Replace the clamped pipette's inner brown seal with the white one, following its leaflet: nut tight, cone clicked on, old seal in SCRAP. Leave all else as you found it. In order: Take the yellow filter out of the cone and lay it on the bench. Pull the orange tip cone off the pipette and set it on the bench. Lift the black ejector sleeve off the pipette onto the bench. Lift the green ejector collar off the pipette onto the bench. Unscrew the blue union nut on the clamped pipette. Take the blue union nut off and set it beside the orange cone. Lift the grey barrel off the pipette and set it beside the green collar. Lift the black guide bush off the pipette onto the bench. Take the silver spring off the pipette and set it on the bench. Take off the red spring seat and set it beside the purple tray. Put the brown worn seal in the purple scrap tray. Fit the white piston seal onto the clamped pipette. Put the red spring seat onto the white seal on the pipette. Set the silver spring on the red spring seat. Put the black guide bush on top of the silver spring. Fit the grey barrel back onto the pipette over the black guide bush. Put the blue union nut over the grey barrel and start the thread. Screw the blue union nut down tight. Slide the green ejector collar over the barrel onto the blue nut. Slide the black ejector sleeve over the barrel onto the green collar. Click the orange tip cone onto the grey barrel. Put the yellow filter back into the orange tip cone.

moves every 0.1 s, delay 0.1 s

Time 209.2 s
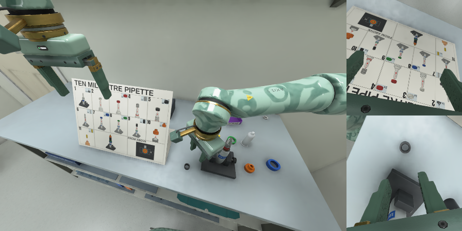C545 R522593296500600500449500586039e593527287 L443544311499600500401499512110e383499270

R540463506500495500500
R541470506499494499500
R534481505499494499500
R524490503500495499500
R513496501500497499500
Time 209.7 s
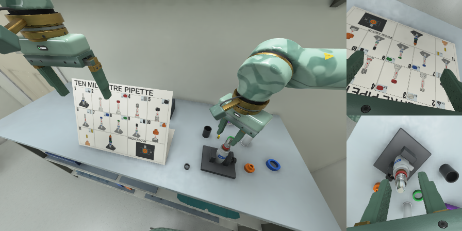C545 R542576299499600500440500580039e609517272 L443544311499600500401499512110e383499270

R504499500
hold
hold
R500510500
R500521499
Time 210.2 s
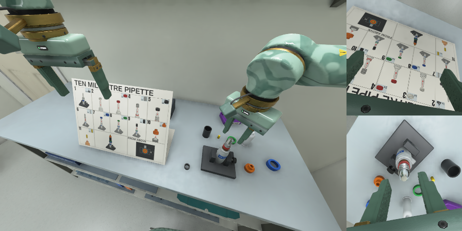C545 R545575299500600500438500578039e611517270 L443544311499600500401499512110e383499270

R500524499
R500522499
R500515499
R500508499
hold
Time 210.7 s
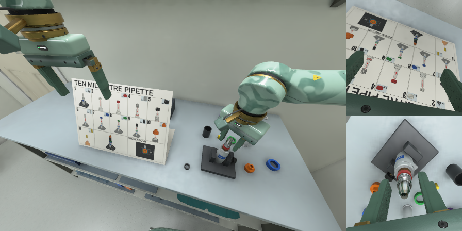C545 R545586299500600500438500578039e612523272 L443544311499600500401499512110e383499270

R500500500
R500499500500500500460
hold
hold
hold
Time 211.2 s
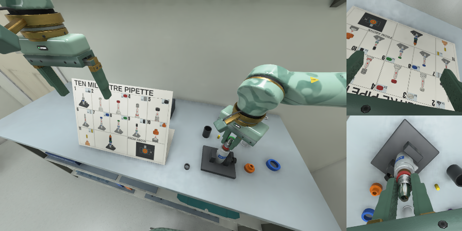C545 R545587299500600500438500578019e612523272 L443544311499600500401499512110e383499270

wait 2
R500488500
R500475500
R501467499
R503467499
R514480496
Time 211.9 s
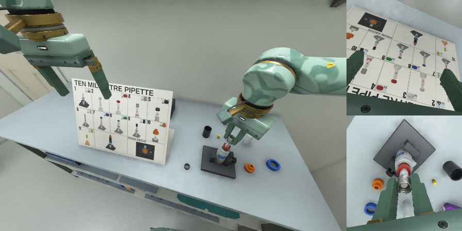C545 R545578299500600500438500578019e612519271 L443544311499600500401499512110e383499270

R526496493
R537513490
R543526489
R542535488
R539539489
